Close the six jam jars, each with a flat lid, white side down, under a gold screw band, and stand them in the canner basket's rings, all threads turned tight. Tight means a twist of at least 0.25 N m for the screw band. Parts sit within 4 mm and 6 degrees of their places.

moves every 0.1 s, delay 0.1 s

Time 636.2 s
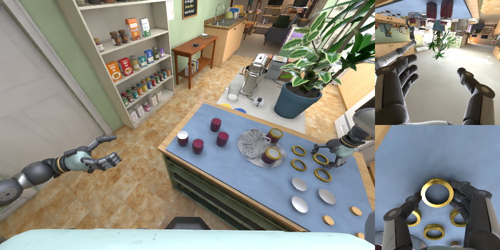C548 R688654330500600500536500407062t500460645i523534647m500540647r477532647e633557283 L432601317591500541459500591084t500552645i523451647m500450647r477451647e358549222

Rt500529493i500486497m500483497r500488497
R499498499500499500500t500529493i500485497m500481497r500487497
R499492498500497500500i500484497r500487497
R498484499501496500500
R493473499501492500500e510482488
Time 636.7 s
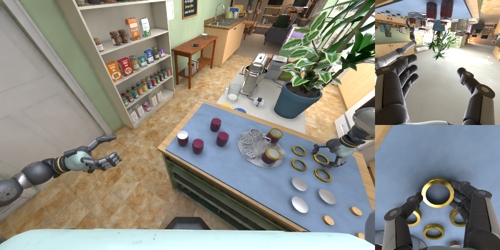C548 R688652330500600500539500408060t500462645i523533647m500540647r477531646e634554281 L432601317591500541459500591084t500552645i523451647m500450647r477451647e358549221

R486464500500489501500e510476486
R475462501499487501500e514474480
R464464503499485500500
R456469505500484500500
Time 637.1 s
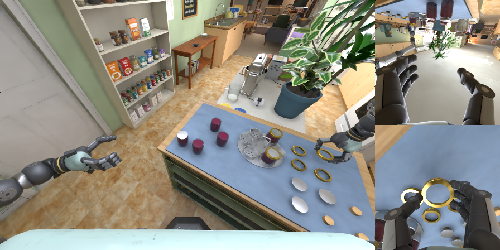C548 R678635331500600500556500417060t500462645i523533647m500540647r477531646e640543271 L432600317591500541459500591084t500552645i523451647m500450647r477451647e358549221

R451475506500483500500
R448482506500483501500
R446485507500484501500e501491496
R446489507499484501500
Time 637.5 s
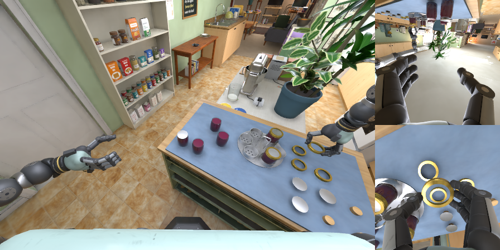C548 R659627334500600501573500432060t500462645i523533647m500540647r477531646e643539265 L432600317591500541459500591084t500552645i523451647m500450647r477451647e358549222

R446492507499484501500
R445494506500484501500
R445495506500483501500
R445496507500483500500
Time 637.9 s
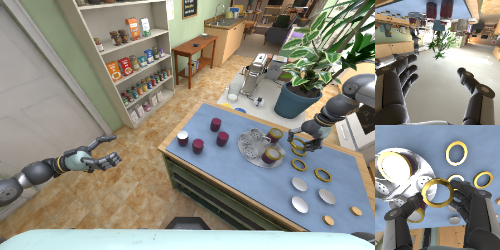C548 R636625338500600500587500451060t500462645i523533647m500540647r477531646e641538267 L432601317591500541459500591084t500552645i523451647m500450647r477451647e358549221

R445496507500484500500e489491520
R446496507500484501500e487487521
R446496507500484501500e485487523
R445496506500484501500e482490526
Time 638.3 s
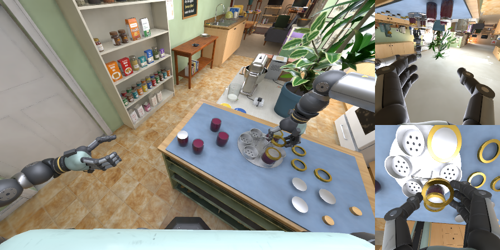C548 R612623341501600500597499474060t500462645i523533647m500540647r477531646e636533276 L432601317591500541459500591084t500552645i523451647m500450647r477451647e358549222

R445496507500484501500e480491527
R446497507500484501500e475484528
R445497507500483501500e472483529
R446496507500484500500e471487528
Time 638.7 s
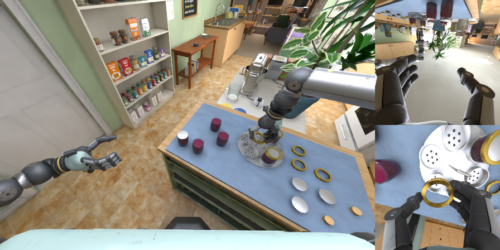C548 R588622345500600500600500498060t500462645i523533647m500540647r477531646e626527288 L432601317591500541459500591084t500552645i523451647m500450647r477451647e358549221

R447496507500484500500
R447496506500484501500
R446496507500484501500
R446497507501483501500
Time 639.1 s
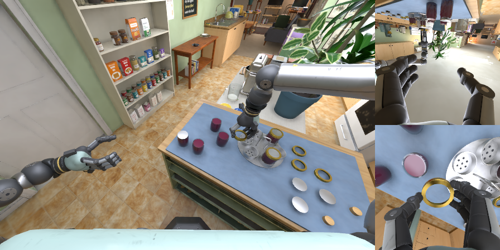C548 R562621348500600500597500526060t500462645i523533647m500540647r477531646e612524300 L432601317591500541459500591084t500552645i523451647m500450647r477451647e358549221

R446496507501483501500
R447496506500484500500
R447497506500484500500e453495520
R447498507500484501500e452496517
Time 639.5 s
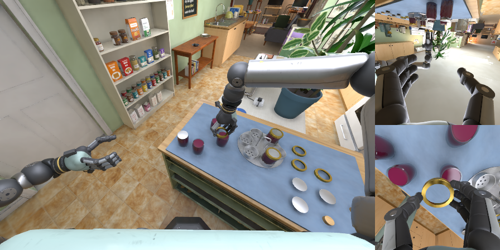C548 R541620351500600500589500546060t500462645i523533647m500540647r477531646e594522310 L432601317591500541459500591084t500552645i523451647m500450647r477451647e358549221

R447498507500484501500
R446500506501484501500
R448502506501484500500
R449504506500484500500
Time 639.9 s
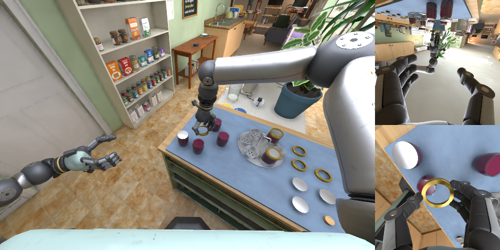C548 R518619355500600500575500566060t500462645i523533647m500540647r477531646e573522316 L432601317591500541459500591084t500552645i523451647m500450647r477451647e359549221

R452506506500485500500
R462509504501488501500
R477511502501492501500
R490509501500495501500
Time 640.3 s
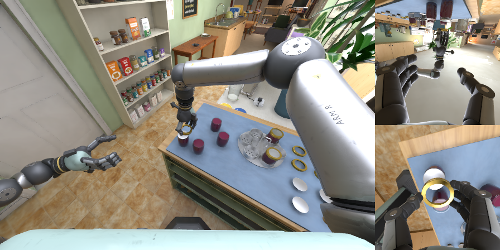C548 R499623358500600500560500580060t500462645i523533647m500540647r477531646e557525317 L433601317591500541459500591084t500552645i523451647m500450647r477451647e359549221

R497507500500497500500
R500503499501499500500
hold
hold
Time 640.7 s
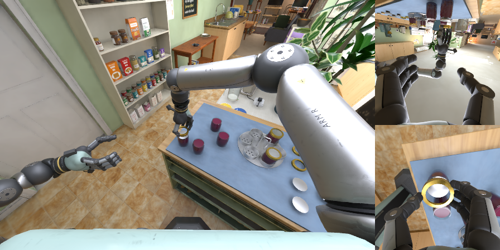C548 R497626358500600500557500582060t500462645i523533647m500540647r477531646e554526317 L433601317591500541459500591084t500552645i523451647m500450647r477451647e359549221

hold
hold
hold
R503499499
R504499499
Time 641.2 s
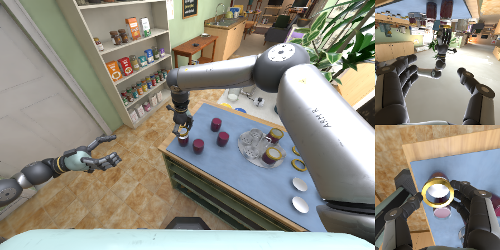C548 R497626358500600500557500582060t500462645i523533647m500540647r477531646e555526317 L433601317591500541459500591084t500552645i523451647m500450647r477451647e359549221

hold
hold
hold
R501504499
R501509498
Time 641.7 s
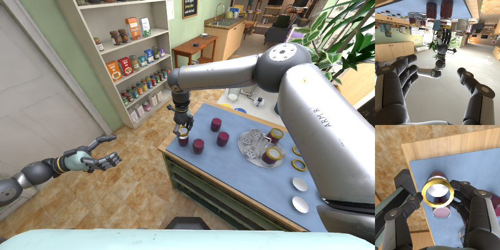C548 R498626358500600500557500582060t500462645i523533647m500540647r477531646e555527317 L433601317591500541459500591084t500552645i523451647m500450647r477451647e359549221

R501514498
R501517499
R501514499
R501508499500502500500t500526494i500486497m500482497r500489498
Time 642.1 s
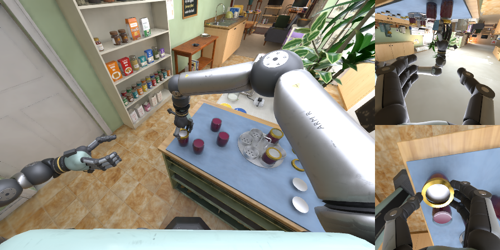C548 R498633358500600500557500582060t500462645i523533647m500540647r477531646e554531318 L433601317591500541459500591084t500552645i523451647m500450647r477451647e359549221

R501503499500511500500t500522495i500488497m500484497r500491498
R501502498500523500500t500519496i500489498m500486498r500492499
R501502498500537500500t500517497i500490498m500487498r500493499
R501502498500549500500t500516497
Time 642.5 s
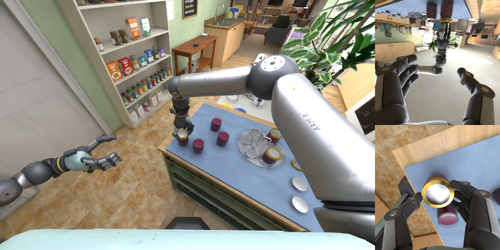C548 R497633358500600500580500560061t500461645i523533646m500540647r477531646e555534319 L433601317591500541459500591084t500552645i523451647m500450647r477451647e359549221

R501502499500554500500i500491498m500488498r500494499
R501502499500554500500t500516498i500491499m500488499e498508501
R501502499500555500500e496502500
R501502499501555500500e496502500
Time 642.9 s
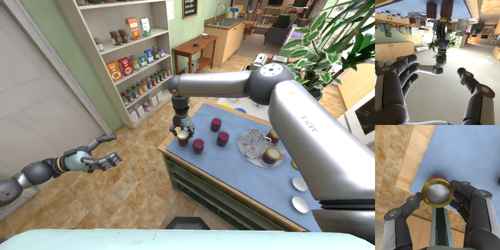C548 R497634358500600500599500485061t500461645i523533646m500539646r477531646e555537320 L433601317591500541459500591084t500552645i523451647m500450647r477451647e359549221

R501502499501556500500e497503500
R501502499500555500500e497502500
R502502500500555500500e497503500
R502503500500555500500e498503500
